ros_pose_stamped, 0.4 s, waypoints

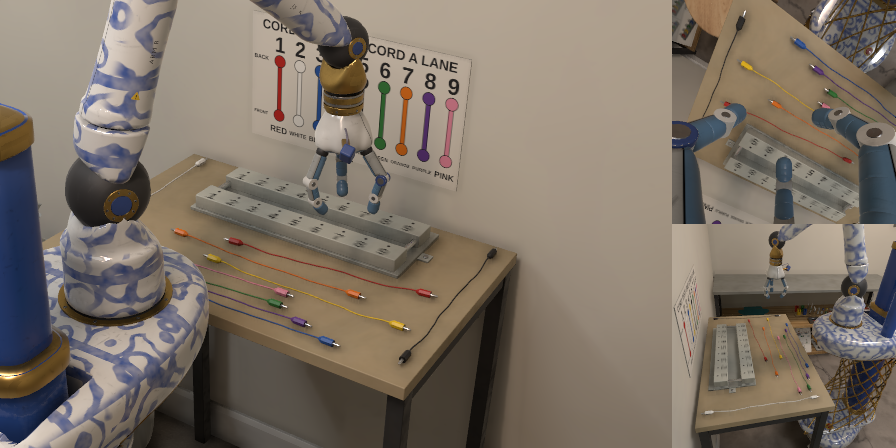R 373 -200 210, 0 -6 -100, -2 100 -6, 68, tips 0 -49 147, 34 19 147, -34 19 147. Base. Camera -867 -802 940, 78 39 -49, 47 -88 5
pose: {position: {x: 0.3731, y: -0.1998, z: 0.2100}, orientation: {x: 0.009, y: -0.999, z: 0.031, w: 0.002}}
gripper: {position: 0.0683}
thumb: {thumb_x: 0.0000, thumb_y: -0.0488, thumb_z: 0.1468}
index: {index_x: 0.0336, index_y: 0.0194, index_z: 0.1469}
middle: {middle_x: -0.0336, middle_y: 0.0194, middle_z: 0.1469}
base: {forward: 0.0000, left: 0.0000, turn_left: 0.000}

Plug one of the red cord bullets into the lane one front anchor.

pose: {position: {x: 0.3923, y: -0.2168, z: 0.1917}, orientation: {x: 0.013, y: -0.999, z: 0.050, w: 0.001}}
gripper: {position: 0.0322}
thumb: {thumb_x: 0.0000, thumb_y: -0.0306, thumb_z: 0.1468}
index: {index_x: 0.0161, index_y: 0.0088, index_z: 0.1469}
middle: {middle_x: -0.0161, middle_y: 0.0088, middle_z: 0.1469}
base: {forward: 0.0000, left: 0.0002, turn_left: 0.000}
